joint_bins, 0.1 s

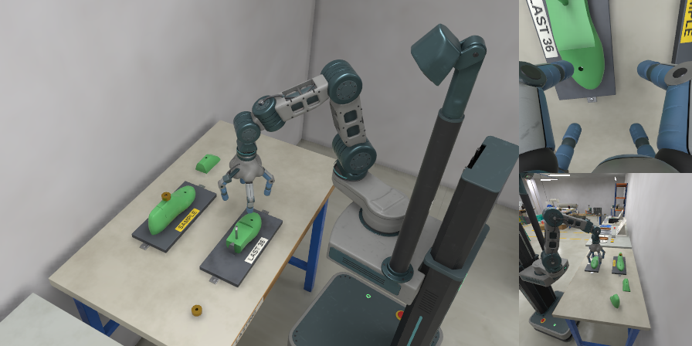R joints 15 -65 10 112 1 59 91, 444 216 121, 1 -1 -100, 74 -67 1, 113, tips 0 -66 157, 67 0 157, 0 66 157, -66 0 157. Torso joints 538. Base. Camera -226 1066 1149, 45 -61 -66, -80 -61 2

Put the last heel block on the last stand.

134 136 129 126 129 128 128 180 128 128 128 127 128 128 128 128 128 128 128 128 128 128 128 128
